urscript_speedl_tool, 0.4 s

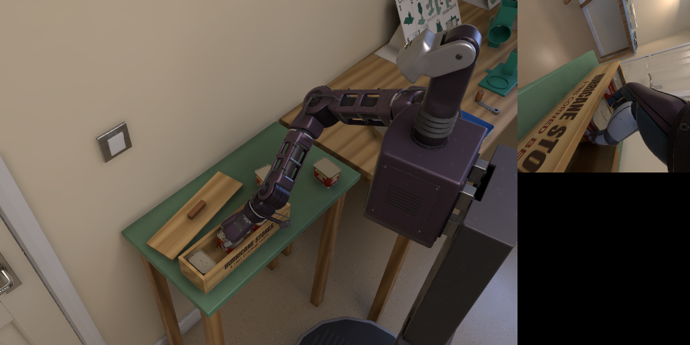R -73 1100 761, -32 90 31, -68 0 -73, 29, tips 11 11 105, 12 66 105, 5 38 53, -8 36 47, -18 35 43. Base. Camera 2039, 0 74 68, 100 0 0

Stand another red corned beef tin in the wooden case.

speedl(in_tool([-0.001, 0.000, -0.001, 0.00, 0.00, 0.00]), a=5)
rq_move(110)
set_thumb([0.001, -0.066, 0.001])
set_index([-0.005, 0.065, 0.001])
set_middle([0.000, 0.000, 0.008])
set_ring([0.000, -0.002, 0.007])
set_little([0.000, -0.003, 0.004])
set_base([0.000, 0.000, 0.000])
